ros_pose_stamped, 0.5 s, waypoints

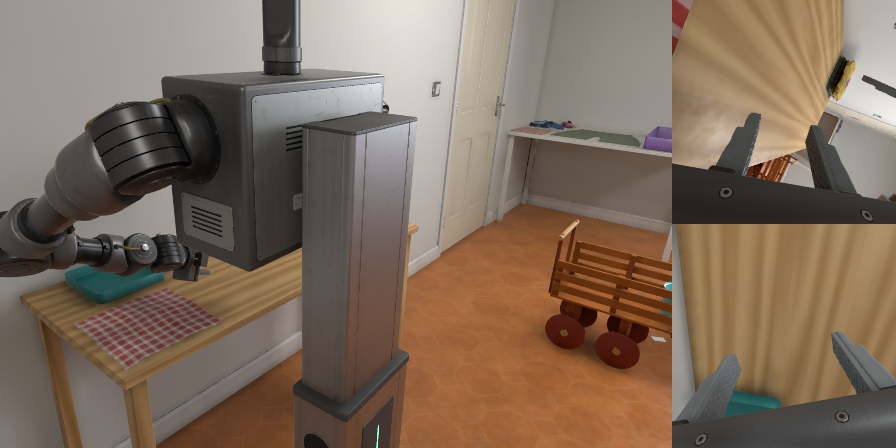R 634 -324 168, 14 -5 -99, -95 -28 -12, 88. L 456 -134 118, 32 -81 -49, 20 -45 87, 45. Base. Camera -520 623 692, 55 -76 -36, -80 -60 3
right_pose: {position: {x: 0.6338, y: -0.3243, z: 0.1679}, orientation: {x: -0.798, y: 0.598, z: -0.072, w: 0.022}}
right_gripper: {position: 0.0884}
left_pose: {position: {x: 0.4560, y: -0.1343, z: 0.1177}, orientation: {x: 0.846, y: 0.169, z: 0.088, w: 0.498}}
left_gripper: {position: 0.0449}
base: {forward: 0.0000, left: 0.0000, turn_left: 0.000}

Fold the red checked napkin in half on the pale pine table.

right_pose: {position: {x: 0.6275, y: -0.3038, z: 0.1699}, orientation: {x: -0.729, y: 0.657, z: -0.192, w: 0.025}}
right_gripper: {position: 0.0818}
left_pose: {position: {x: 0.4657, y: -0.1126, z: 0.1235}, orientation: {x: 0.851, y: 0.216, z: 0.080, w: 0.471}}
